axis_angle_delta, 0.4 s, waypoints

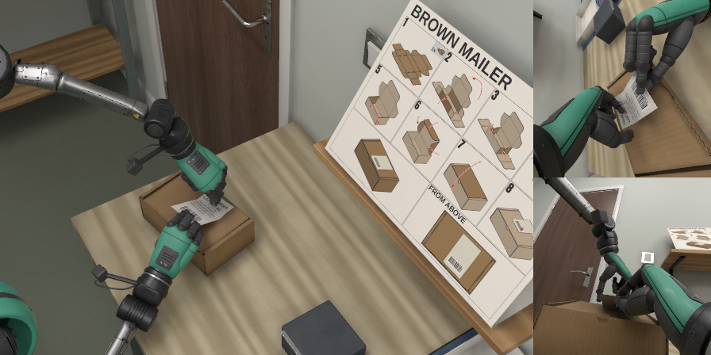R 528 -64 907, 80 53 -28, 41 -15 90, 0, tips 15 39 124, 17 50 125, 6 44 66, -10 41 59, -22 41 54. L 602 -34 891, 21 23 -95, -18 97 19, 23, tips 15 -19 125, 15 -70 124, 6 -44 75, -10 -40 66, -21 -39 59. Base. Camera 33 -893 2083, 44 51 -74, 75 -66 -1

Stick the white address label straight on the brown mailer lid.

right position: 0.3 0.0 0.1; rotation: 0.67 0.74 0.11 0.1; thumb: 0.0 -0.1 0.0; index: 0.0 0.1 0.0; middle: 0.0 0.0 0.0; ring: 0.0 0.0 0.0; little: 0.1 0.0 0.0
left position: -0.1 0.4 -1.6; rotation: 0.86 0.51 -0.03 1.6; gripper: 2.8; thumb: 0.0 0.0 -0.1; index: 0.1 -1.2 0.2; middle: 0.0 0.0 0.0; ring: 0.0 0.1 0.0; little: 0.0 0.0 0.0
base: 0.0 0.0 0.0
